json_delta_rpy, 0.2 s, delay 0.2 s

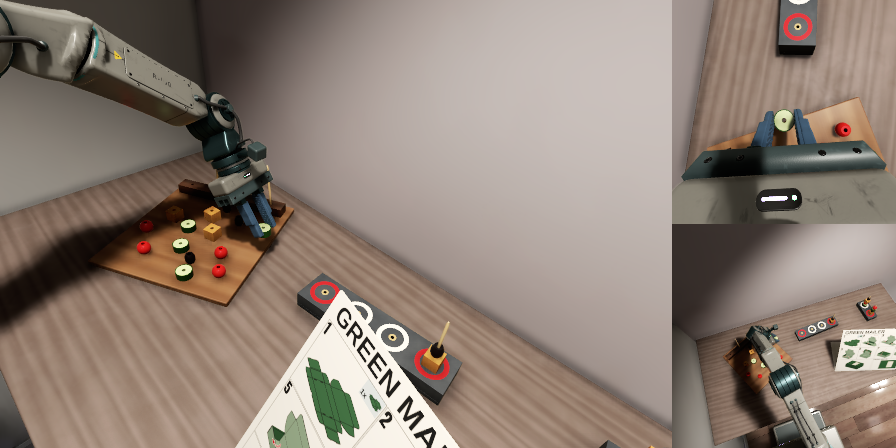R 717 3 79, 11 -49 -87, -98 -21 -1, 28. Base. Camera 363 -480 547, 61 51 -61, 68 -72 8

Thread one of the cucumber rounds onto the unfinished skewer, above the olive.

{"arm": {"position": {"x": 1.6, "y": -43.6, "z": 14.4}, "grip": 0.22}}
